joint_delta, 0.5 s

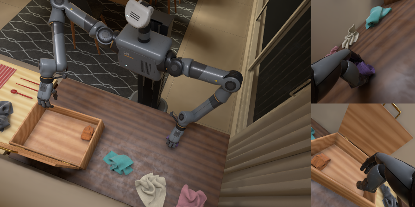R joints 70 117 -84 136 67 -34 46, 515 -356 1043, 4 1 -100, 99 12 4, 34, tips 17 22 123, 26 72 124, 6 72 125, -15 72 121. L joints 41 108 -108 127 -42 -26 133, 358 352 818, 2 0 -100, -100 6 -2, 24, tips 18 -31 122, 26 -70 124, 6 -74 124, -15 -75 121. Torso joints 682. Base. Camera 774 319 2074, -44 -12 -89, -40 91 8

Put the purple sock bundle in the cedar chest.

R500500500500500500500501t500500500i500500500r500500500 L500500500500500500500531t499519502i501487502m500492501r499494500 B500500500
